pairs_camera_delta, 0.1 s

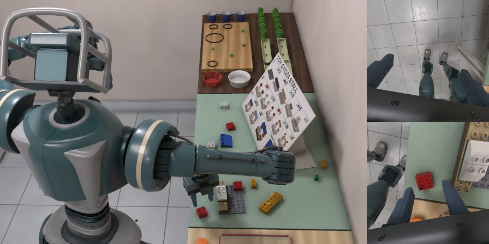R 66 268 1503, 8 75 65, 93 -29 22, 47. L -317 -142 1578, 6 76 65, 92 20 -32, 110. Base. Camera 1257, -6 -75 -65

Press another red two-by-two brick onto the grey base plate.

R: position x=-6 y=+7 z=-1 rotation rx=-0.1 ry=-0.2 rz=+0.0 | L: position x=+0 y=+0 z=+0
